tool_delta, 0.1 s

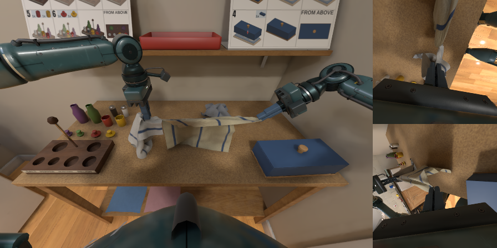R 274 280 357, -72 69 1, 69 72 0, 2. L -141 273 359, 3 100 1, -1 1 -100, 3. Base. Head 0 41. Camera 511, 0 66 75, 100 0 0

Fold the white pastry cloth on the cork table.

R501505495498501501500 L493500501500497499497 B500500500
